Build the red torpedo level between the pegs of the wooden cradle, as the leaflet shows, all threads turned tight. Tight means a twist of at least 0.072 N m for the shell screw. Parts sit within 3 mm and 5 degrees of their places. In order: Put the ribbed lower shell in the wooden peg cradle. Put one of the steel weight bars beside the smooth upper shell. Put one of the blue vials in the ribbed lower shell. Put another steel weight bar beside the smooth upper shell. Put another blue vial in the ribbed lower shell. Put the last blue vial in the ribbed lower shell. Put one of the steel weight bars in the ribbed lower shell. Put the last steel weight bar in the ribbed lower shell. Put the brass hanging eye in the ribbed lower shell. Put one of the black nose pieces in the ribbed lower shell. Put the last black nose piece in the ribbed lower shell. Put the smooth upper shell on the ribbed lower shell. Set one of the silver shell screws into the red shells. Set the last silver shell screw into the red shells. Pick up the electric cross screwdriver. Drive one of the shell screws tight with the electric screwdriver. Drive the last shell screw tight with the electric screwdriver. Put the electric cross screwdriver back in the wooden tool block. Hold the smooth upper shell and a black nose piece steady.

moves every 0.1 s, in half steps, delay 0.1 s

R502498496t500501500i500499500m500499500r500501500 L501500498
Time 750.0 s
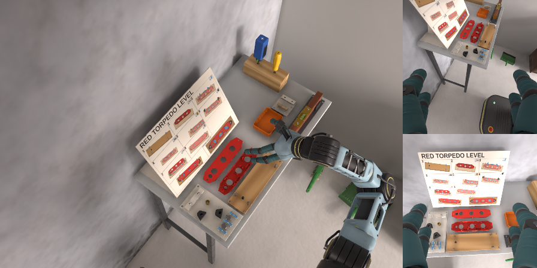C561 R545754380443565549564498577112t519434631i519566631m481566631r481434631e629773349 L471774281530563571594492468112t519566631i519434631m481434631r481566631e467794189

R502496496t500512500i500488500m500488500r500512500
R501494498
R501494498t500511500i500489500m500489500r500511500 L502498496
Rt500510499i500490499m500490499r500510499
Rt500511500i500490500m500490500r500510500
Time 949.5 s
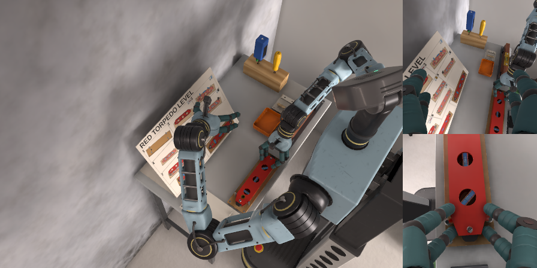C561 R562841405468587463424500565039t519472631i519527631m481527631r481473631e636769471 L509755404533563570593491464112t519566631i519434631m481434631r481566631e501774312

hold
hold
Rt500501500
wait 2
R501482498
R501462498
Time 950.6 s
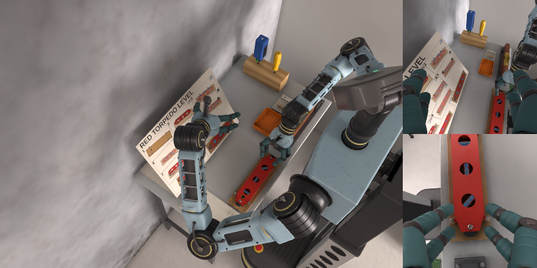C561 R562833405468587463424500565041t519472631i519529631m481529631r481471631e636767472 L509755404533563570593491464112t519566631i519434631m481434631r481566631e501774312

R512430524501502498500
R522432543501506498500
R534444569501510498500
R542458587503512499500
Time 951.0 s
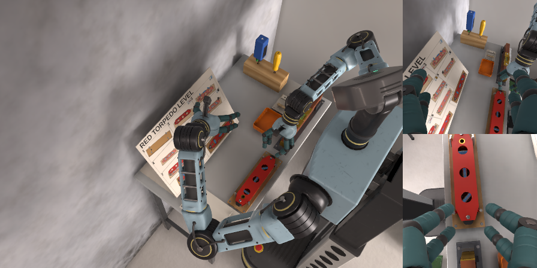C561 R564821410468588464426500567041t519472631i519529631m481529631r481471631e640761475 L509755404533563570593491464112t519566631i519434631m481434631r481566631e501774312

R546470597503512499500
R545478596503512499500
R536484580501510498500
R527490559500508500500
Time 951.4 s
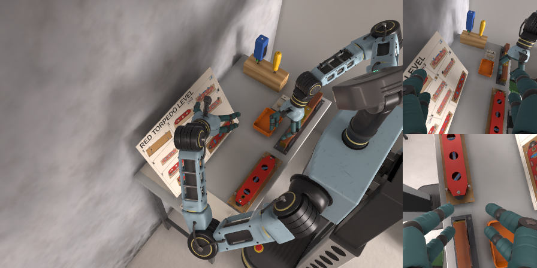C561 R572816425466588467430500572041t519472631i519529631m481529631r481471631e656749474 L509755404533563570593491464112t519566631i519434631m481434631r481566631e501774312

R517494534
hold
hold
hold
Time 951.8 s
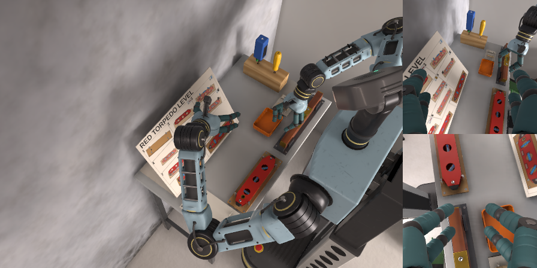C561 R574815432465588468432500574041t519472631i519529631m481529631r481471631e663743472 L509755404533563570593491464112t519566631i519434631m481434631r481566631e501774312

R501500498
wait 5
R490504481
R478508462
R460514436500498500500
R447518415500496500500e405564524
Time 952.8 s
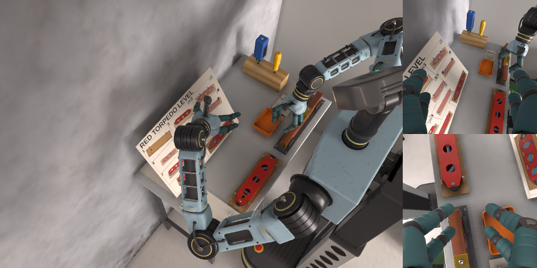C561 R573816429465588468432500574041t519472631i519529631m481529631r481471631e660745473 L509755404533563570593492464112t519566631i519434631m481434631r481566631e501774312

R438520399500494500500e383576520
R432522393500492500500e370580508
R431522388500492500500e365582494
R431522388499490502500e367578477
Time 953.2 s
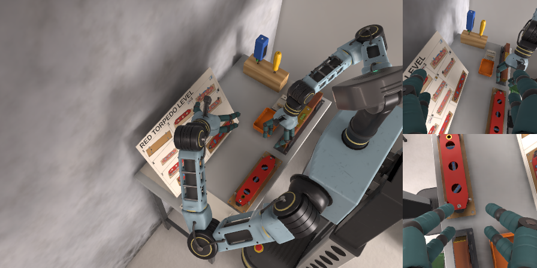C561 R563820414467588467430500571041t519472631i519529631m481529631r481471631e643757476 L509755404533563570593491464112t519566631i519434631m481434631r481566631e501774312

R431524388499490502500e371572463
R431524388499490502500e375566452
R431524388499492502500e379558441
R431524388499492502500e386552433
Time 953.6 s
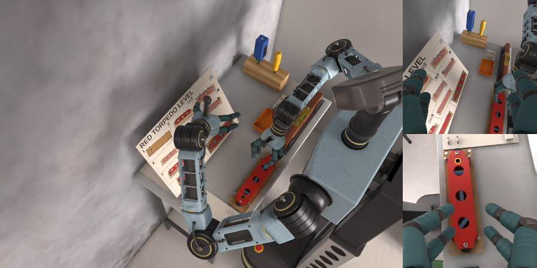C561 R551824396469588465426500567041t519472631i519529631m481529631r481471631e620770471 L509755404533563570593492464112t519566631i519434631m481434631r481566631e501774312

R431524388499492502500e394544425
R431524390499490502500e400536419
R435524396499492502500e412528417
R440524404499492502500
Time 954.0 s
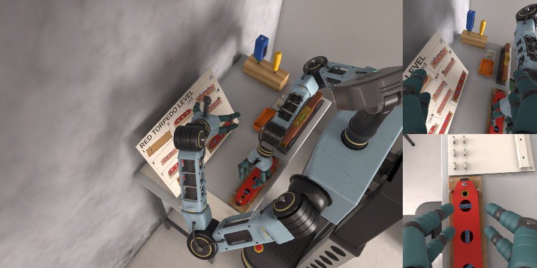C561 R539828377470588463423500564041t519472631i519529631m481529631r481471631e602778458 L509755403533563570593491464112t519566631i519434631m481434631r481566631e501774312

R454520425
R468516445
R484510470
hold
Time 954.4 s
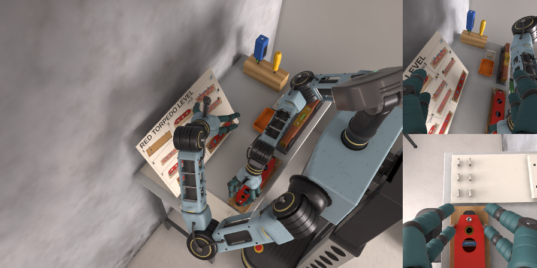C561 R530832363471588462421500561041t519472631i519529631m481529631r481471631e591781446 L509755403533563570593491464112t519566631i519434631m481434631r481566631e501774312

hold
R502500501
hold
hold
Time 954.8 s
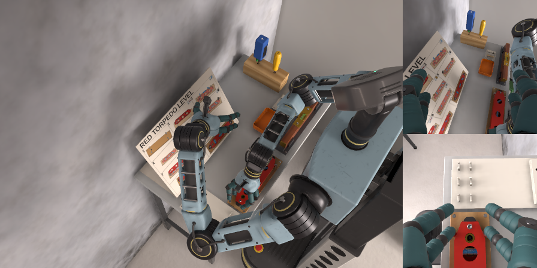C561 R529832361471588462421500561041t519472631i519529631m481529631r481471631e590781444 L509755403533563570593491464112t519566631i519434631m481434631r481566631e501774312

hold
hold
R504498501
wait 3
R510482514500504500500
R517464528500510500500
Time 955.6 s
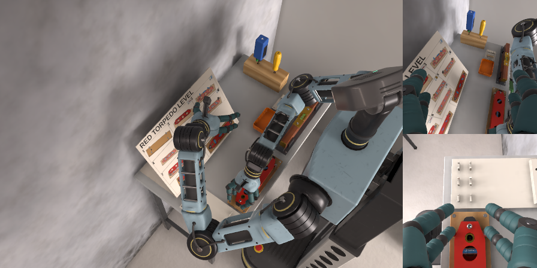C561 R529832362471588462421500561041t519472631i519529631m481529631r481471631e590781444 L509755403533563570593491464112t519566631i519434631m481434631r481566631e501774312

R528436549499516502500
R536418563499520502500e533474560
R539408571499524502500e536468563
R538408568500524500500
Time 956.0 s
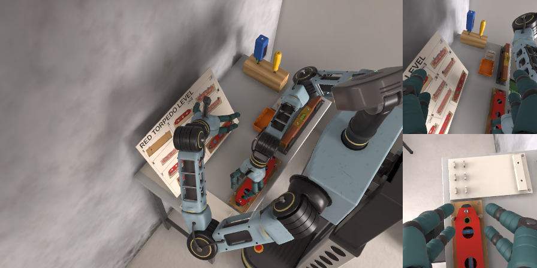C561 R533822370467587464427500568041t519472631i519529631m481529631r481471631e594779451 L509755403533563570593491464112t519566631i519434631m481434631r481566631e501774312

R532424557500520500500
R525444542501514498500
R514468525
R508484512
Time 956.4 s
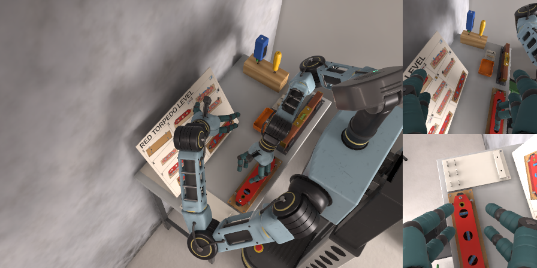C561 R538810379463587468434500576041t519472631i519529631m481529631r481471631e599775459 L509755403533563570593491464112t519566631i519434631m481434631r481566631e501774312

hold
hold
hold
hold
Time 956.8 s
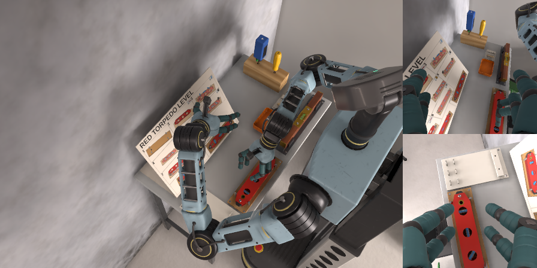C561 R539809380463588469435500576041t519472631i519529631m481529631r481471631e600774460 L509755403533563570593491464112t519566631i519434631m481434631r481566631e501774312

hold
hold
hold
hold
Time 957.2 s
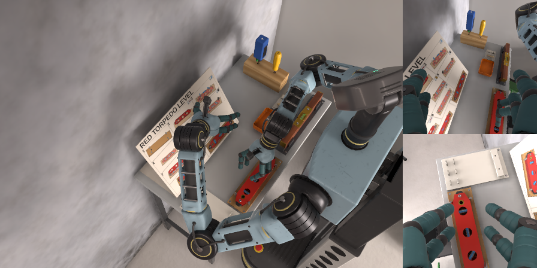C561 R539809380463588469435500576041t519472631i519529631m481529631r481471631e600774460 L509755403533563570593491464112t519566631i519434631m481434631r481566631e501774312

hold
hold
hold
hold
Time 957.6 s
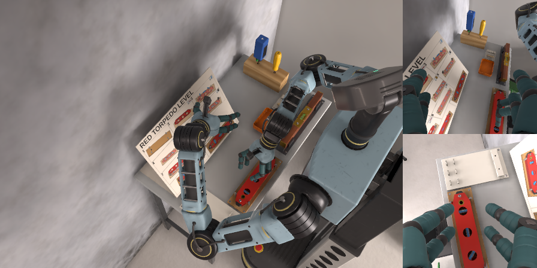C561 R539809380463588469435500576041t519472631i519529631m481529631r481471631e600774460 L509755403533563570593491464112t519566631i519434631m481434631r481566631e501774312

done
